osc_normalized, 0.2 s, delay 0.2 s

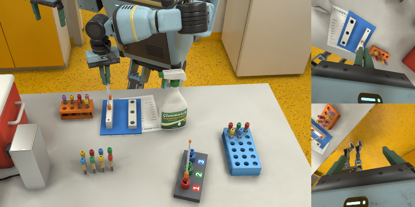R 339 -269 303, 0 0 -100, 0 -100 0, 110. L 456 46 189, 10 9 -99, 69 -73 0, 5. Base. Camera 1258 617 960, -67 -31 -67, -42 91 0

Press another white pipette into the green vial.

[0.000, 0.000, 0.000, 0.000, 0.000, 0.000, -1.00, 0.000, 0.000, 0.099, 0.000, 0.000, 0.000, 1.00, 0.000, 0.000, 0.000]
